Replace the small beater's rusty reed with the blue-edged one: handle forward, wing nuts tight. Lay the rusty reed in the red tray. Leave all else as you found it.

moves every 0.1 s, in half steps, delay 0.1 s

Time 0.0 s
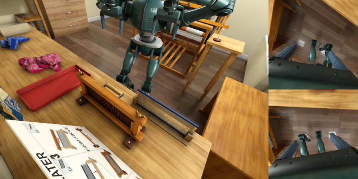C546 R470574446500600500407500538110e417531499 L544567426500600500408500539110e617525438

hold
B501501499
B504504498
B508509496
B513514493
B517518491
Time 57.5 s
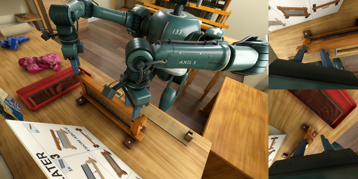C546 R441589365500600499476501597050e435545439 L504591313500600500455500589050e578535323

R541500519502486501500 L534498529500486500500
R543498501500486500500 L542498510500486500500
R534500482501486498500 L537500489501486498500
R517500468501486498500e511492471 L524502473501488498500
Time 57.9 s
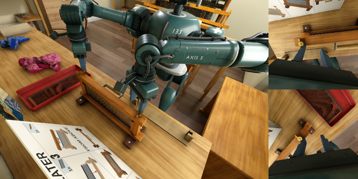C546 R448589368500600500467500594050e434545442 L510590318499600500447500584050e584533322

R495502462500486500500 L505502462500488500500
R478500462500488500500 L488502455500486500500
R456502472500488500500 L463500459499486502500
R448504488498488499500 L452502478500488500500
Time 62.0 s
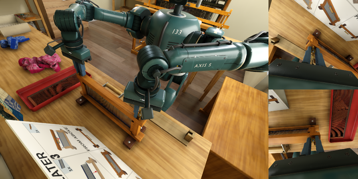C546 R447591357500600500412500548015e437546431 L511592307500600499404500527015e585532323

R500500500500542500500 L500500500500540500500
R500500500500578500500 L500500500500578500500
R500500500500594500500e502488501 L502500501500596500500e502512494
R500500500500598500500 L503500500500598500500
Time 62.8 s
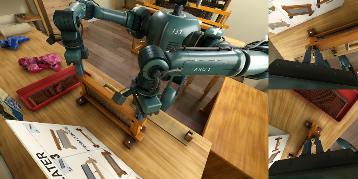C546 R447591357501600500498500600014e438544432 L511592307499600500475500597014e586537321

R500500500502600501500 L501500498498600499500e500508497
R500500500500602500500 L501500498498602499500
R500500500500602500500e503486502 L501500498498602499500
R500500500500596500500 L501500498500596500500
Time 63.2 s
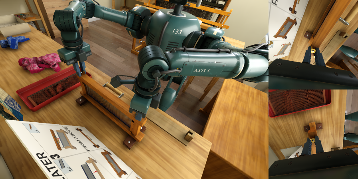C546 R447591357501600500565500576014e438543432 L511592307500600500546500589014e586539320

R500500500500564500500 L501500498500564500500
hold
hold
hold
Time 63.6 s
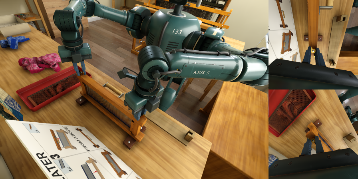C546 R447591357500600499591500542015e438541432 L511592307500600501578500562015e586541319

hold
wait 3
R500500500502508501535 L501500498500508500535
hold
R501500498500504500500
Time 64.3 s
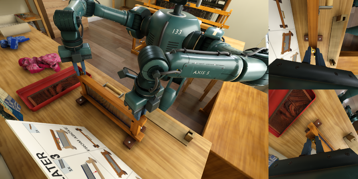C546 R447591357500600500591500541019e438541432 L511592307500600501579500562015e586541319

hold
hold
hold
hold
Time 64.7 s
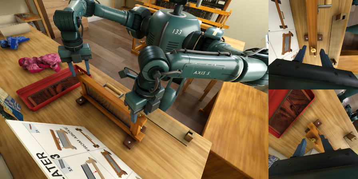C546 R447591357500600500592500539050e438541432 L512592307500600501580500559050e586541319

hold
R500490500 L500490500e499486504
R500470500 L500470500e498480506
R501450508 L507450505e505478506
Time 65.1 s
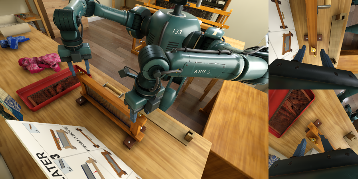C546 R447589357500600500592500539050e438541432 L512590307500600501581500559050e586540319

R505436521 L519436511e514472508
R511430540 L536430518
R516432558 L551432528
R516442558 L553444529
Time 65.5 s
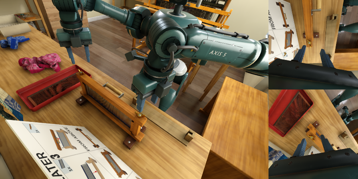C546 R448575364500600500592500539050e439535436 L517576310500600501581500559050e589534321

R512460545 L543460523
R506478526 L525478513
L509492504
R500498500
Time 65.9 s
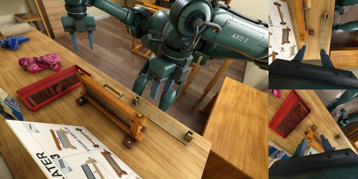C546 R451568372500600500592500539050e438532444 L525569314499600500581500559050e598531322

hold
L500500500
hold
hold
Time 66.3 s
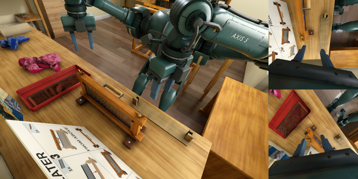C546 R451568372500600500592500539050e438532444 L525569314500600501581500559050e598531322

hold
hold
hold
hold
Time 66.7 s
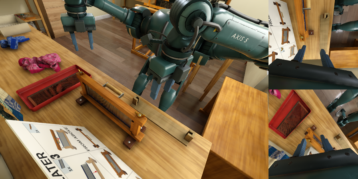C546 R451568372500600500592500539050e438532444 L525569314500600501581500559050e598531322

done
